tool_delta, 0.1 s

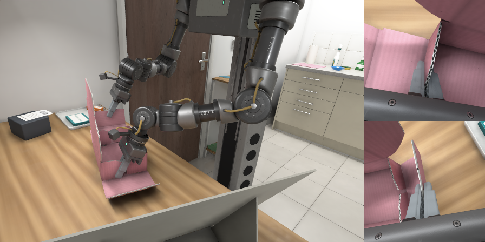R -284 353 849, -42 89 -19, -45 -2 89, 3. L -180 450 580, -42 88 -21, -46 -1 89, 3. Base. Camera 468, 2 40 92, 100 -6 0

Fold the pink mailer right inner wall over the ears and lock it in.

R512459483491501501497 L493498511500499501497 B500500500
